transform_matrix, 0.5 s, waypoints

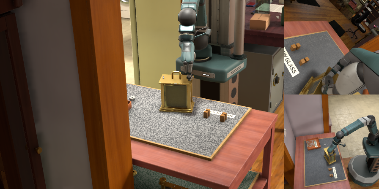R 584 287 160, -10 -3 -99, 90 43 -10, 8, tips 13 29 124, 15 62 125, 7 43 64. Base. Camera 2008 1218 897, -69 -58 -43, -62 78 -5
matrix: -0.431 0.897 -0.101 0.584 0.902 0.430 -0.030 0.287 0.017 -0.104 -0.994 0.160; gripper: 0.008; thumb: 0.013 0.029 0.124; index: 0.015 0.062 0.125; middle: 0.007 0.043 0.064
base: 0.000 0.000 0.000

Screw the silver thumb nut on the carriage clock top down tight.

matrix: -0.737 0.668 0.108 0.583 0.637 0.738 -0.222 0.288 -0.228 -0.095 -0.969 0.161; gripper: 0.015; thumb: 0.013 0.025 0.124; index: 0.015 0.067 0.125; middle: 0.007 0.043 0.065
